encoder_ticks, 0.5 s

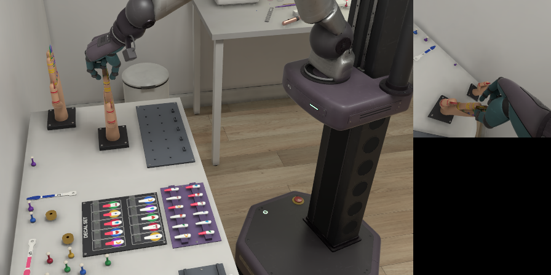R joints 2 35 -13 83 -33 33 31, 643 -187 994, -14 -32 -94, 92 -40 0, 10, tips 15 29 124, 15 65 126, 6 43 73, -10 40 66, -22 40 59. Torso joints 653. Base. Camera 922 966 1629, -37 -72 -58, -90 44 1
2066,2447,1905,2995,1669,2421,2399,10,15,29,124,15,65,126,6,43,73,-10,40,66,-22,40,59,653,0,0,2048

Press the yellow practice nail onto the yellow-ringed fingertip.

2075,2424,1919,2976,1684,2457,2367,11,15,29,124,16,64,126,6,43,74,-10,40,66,-21,39,60,653,0,0,2048
